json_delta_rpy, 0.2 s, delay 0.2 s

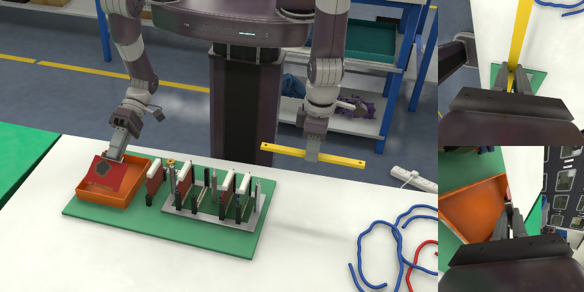R 421 -208 856, 86 -5 -51, 51 -2 86, 13. L 370 293 946, -1 0 -100, 100 1 -1, 18. Base. Camera 1293 347 1678, -75 -23 -62, -30 96 0

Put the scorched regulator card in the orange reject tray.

{"right": {"position": {"x": -0.1, "y": 0.1, "z": -6.9}, "grip": 0.00}, "left": {"grip": 0.00}}
